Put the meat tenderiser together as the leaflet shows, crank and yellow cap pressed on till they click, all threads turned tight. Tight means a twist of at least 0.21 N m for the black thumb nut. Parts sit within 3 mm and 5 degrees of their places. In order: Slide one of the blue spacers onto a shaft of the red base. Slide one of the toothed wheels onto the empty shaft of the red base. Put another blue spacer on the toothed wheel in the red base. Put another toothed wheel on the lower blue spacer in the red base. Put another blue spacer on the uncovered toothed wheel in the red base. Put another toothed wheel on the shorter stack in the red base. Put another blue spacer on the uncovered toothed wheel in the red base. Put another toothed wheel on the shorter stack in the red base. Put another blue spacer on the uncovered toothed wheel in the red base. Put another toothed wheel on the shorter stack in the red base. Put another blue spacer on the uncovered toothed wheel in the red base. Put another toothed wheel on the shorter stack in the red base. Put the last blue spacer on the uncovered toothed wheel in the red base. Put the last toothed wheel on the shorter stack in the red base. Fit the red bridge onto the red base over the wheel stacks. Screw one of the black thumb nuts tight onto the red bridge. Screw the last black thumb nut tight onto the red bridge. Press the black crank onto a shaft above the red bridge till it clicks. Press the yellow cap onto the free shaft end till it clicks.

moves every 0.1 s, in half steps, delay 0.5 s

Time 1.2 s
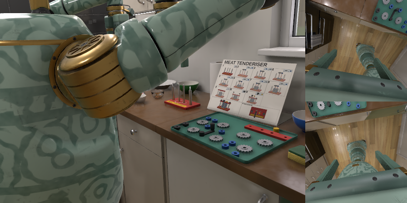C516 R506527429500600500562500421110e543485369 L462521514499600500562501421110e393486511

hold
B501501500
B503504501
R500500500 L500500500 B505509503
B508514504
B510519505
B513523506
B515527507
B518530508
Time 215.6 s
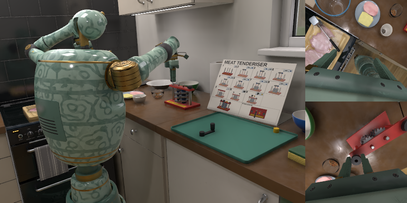C516 R524581632499600501518501402029e508531562 L400547638518596523578500437110e324524627

R500502498500612500500
R500502498500612500500
R498502498500610500500
R498502498500612500500
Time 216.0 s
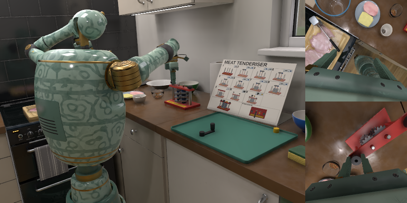C516 R524583632499600501504501400029e509532561 L400547638518596523578500437110e324524627

R498502498500612502500
R498502500500612502500
R498502500500612500500
R498502500500612502500
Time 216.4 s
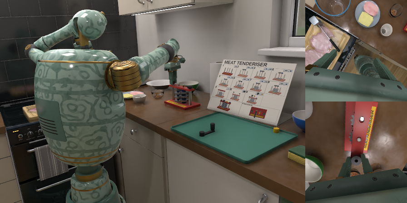C516 R524583632499600501431500427029e510532560 L400547638518596523578500437110e324524627

R498502500500612502500
R500502500500612502500
R500502502500610502500
R500502502500610502500
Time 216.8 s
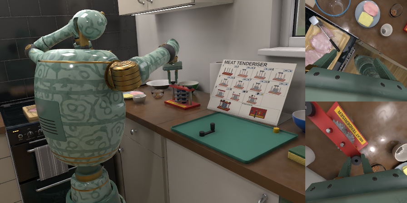C516 R524583631499600501400499501029e511532560 L400547638518596523578500437110e324524627

R500502502500612502500
R500502502500612502500
R500502502500610502500
R502502502500610502500
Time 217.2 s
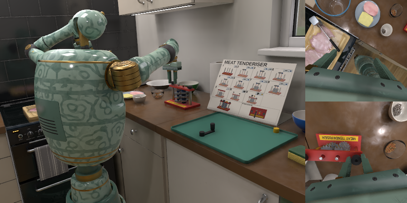C516 R523583632500600501433499574029e511532560 L400547638518596523578500437110e324524627

R502502502500612500500
R502502500500612500500
R502502500500612500500
R502502500498610500500
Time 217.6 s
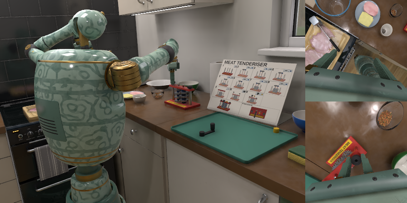C516 R523583632499600501509499600029e510533561 L400547638518596523578500437110e324524627

R502502500500610502500
R502502500500612502500
R502502498500604502500
R502502498500566502500
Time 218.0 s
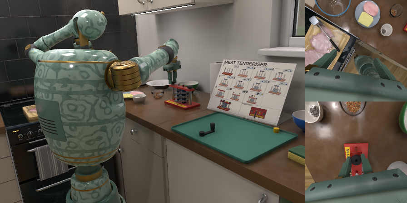C516 R523583632499600501579500561029e510534561 L400547638518596523578500437110e324524627

hold
R500502500500504502500
hold
hold
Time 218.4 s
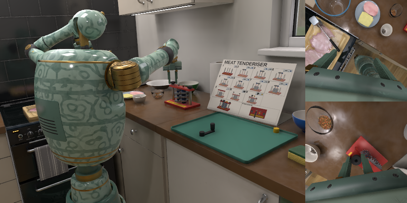C516 R524583633500600501599501484029e509535562 L400547638518596523578500437110e324524627

R500500498500498500510
R500500498500492500508
R500498500500454502500
R498498500500414502500
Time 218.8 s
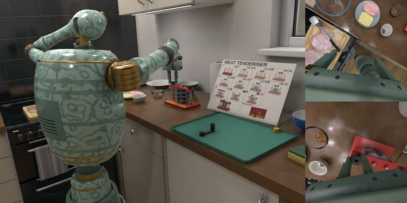C516 R524583632500600501590501456029e509535562 L400547638518596523578500437110e324524627

R496498498500396500500
R498498498500392500500
R500498498500392500500
R498500498502390500500e508504499
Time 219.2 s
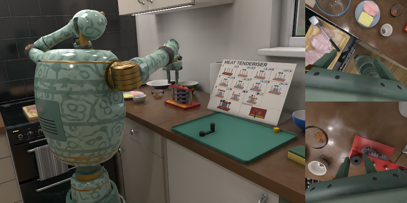C516 R524584632500600501591501457037e510535561 L400547638518596523578500437110e324524627

R498500498502390500500
R498500498500392500500
R498498498500392498500
R498498498502392498500
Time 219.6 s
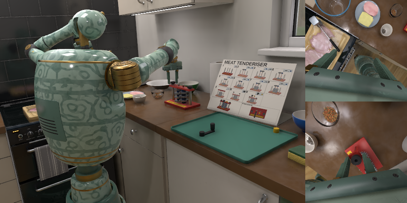C516 R524583632499600501596501526037e509534562 L400547638518596523578500437110e324524627

R500498496502392500500
R502500496500392500500
R502500498500392500500
R500498498500390500500
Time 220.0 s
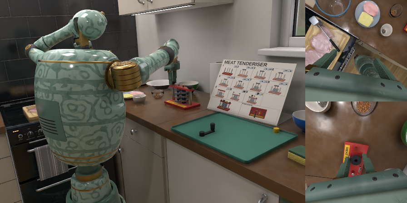C516 R523584632499600501547500588037e509534561 L400546638518596523578501437110e324524627

R502498498500392500500
R502498498500392500500
R502500498502392500500
R502500498502390500500
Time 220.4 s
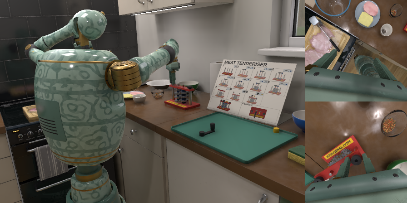C516 R523584632499600501469499595037e511533560 L400546638518596523578500437110e324524627

R502498500500392500500
R502498500500392500500
R500500500500392500500
R500500500502390500500
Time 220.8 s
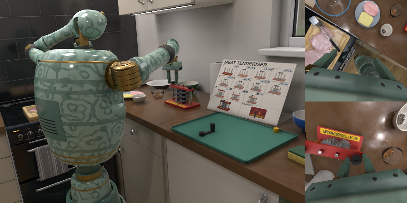C516 R523583631499600500410499544037e510533560 L400547638518596523578500437110e324524627

R502498500502392500500
R502498500500392500500
R500498502500392498500
R498498502500392498500
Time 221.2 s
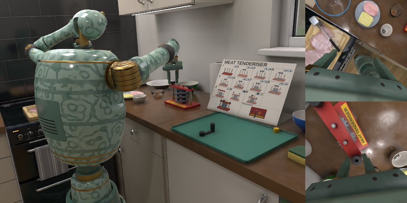C516 R524583632499600501406499465037e510532560 L400547638518596523578500437110e324524627

R500498500500392500500
R500500500500398500500
R500500500500436500500
R498498500500476500500
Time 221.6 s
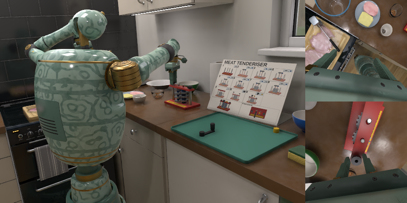C516 R524583632499600501461500408037e510532561 L400546638518596523578500437110e324524627

hold
hold
R500500498500502500485
hold
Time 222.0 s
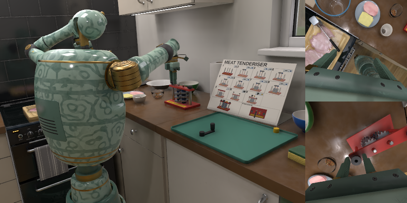C516 R524583632499600501537501407037e509532561 L400547638518596523578500437110e324524627

hold
hold
R500500500500506500500
R500500498500544500490
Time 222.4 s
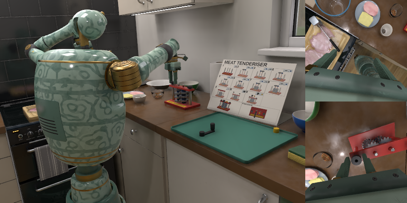C516 R524583632499600501547501412037e508532561 L400547638518596523578500437110e324524627

R500500498500584500500
R500500498500604500500
R500500498500608500500
R500500498500608500500
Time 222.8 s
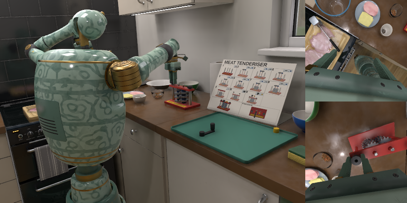C516 R524583632499600501546501411028e508532561 L400547638518596523578500437110e324524627

R500500498500608500500
R500500498500608502500
R498500498500606502500
R498500498500608500500
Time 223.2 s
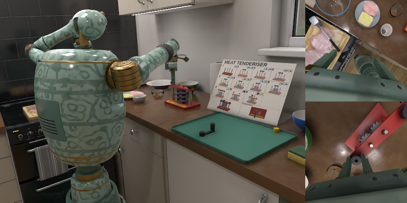C516 R524583632499600501487501401028e509531561 L400546638518596523578500437110e324524627

R498500500500608500500
R498500500500608502500
R498500500500608502500e502510502
R498500500500608502500
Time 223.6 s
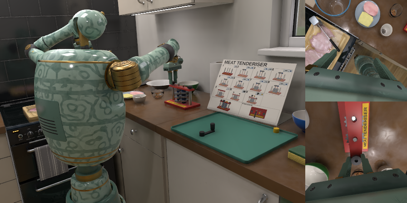C516 R524583631499600501420500440028e510531560 L400546638518596523578500437110e324524627

R498500500500608502500
R498500502500608502500
R500500502500608502500
R500500502500606500500
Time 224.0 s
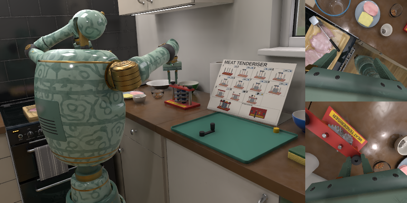C516 R523583631500600501401499516028e511532560 L400546638518596523578500437110e324524627

R500500502500608500500
R500500502500608500500
R500500502500608500500
R502500502500608500500
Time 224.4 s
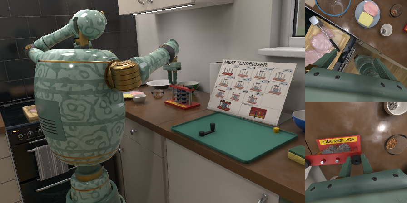C516 R523584632499600501443499582028e511533560 L400547638518596523578500437110e324524627

R502500502500608500500
R502500500500608500500
R502500500500608500500
R502500500500608500500
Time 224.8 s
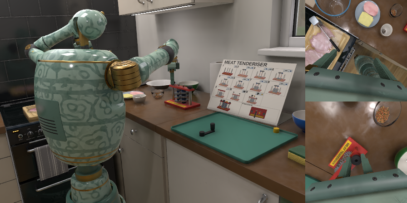C516 R523584632499600501519500598028e510534561 L400547638518596523578500437110e324524627

R502500500500608502500
R502500500500606502500
R502500498500600500500
R502500498500564502500
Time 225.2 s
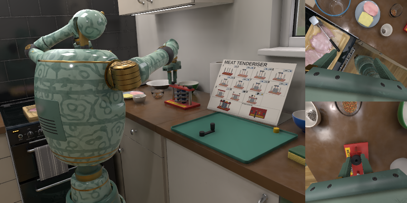C516 R523584632499600501584500554028e509534561 L400547638518596523578500437110e324524627

hold
R500500500500504500500
hold
hold
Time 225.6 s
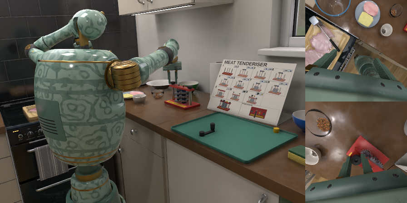C516 R524584632500600501598501478028e509535562 L400547638518596523578500437110e324524627

hold
hold
R500500498500500500510
R500500498500500500509
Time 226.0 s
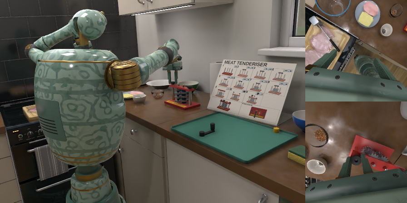C516 R524584632499600501592501460028e509535562 L400547638518596523578500437110e324524627

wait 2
R498498500500474500500
R498498500500430500500
R498498500500398500500
R498498498502390500500
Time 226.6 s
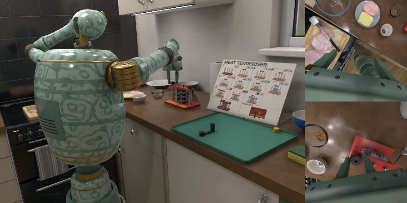C516 R524584632499600501592501460037e509535562 L400547638518596523578500437110e324524627

R498498498502388500500
R500500498500386500500
R498500498500388500500
R498498498500388500500
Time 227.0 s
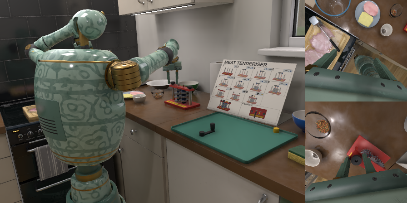C516 R524584633499600500600501493037e509535562 L400547638518596523578500437110e324524627

R500498496500386500500
R500500496502386500500
R500500498502388500500
R500498498500388498500
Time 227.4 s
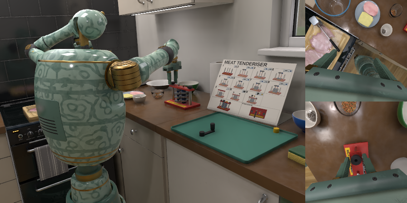C516 R523584632499600501572500569037e509534561 L400547638518596523578500437110e324524627

R500498498500388498500
R500498498502388500500
R502498498502388500500
R502500498500388500500
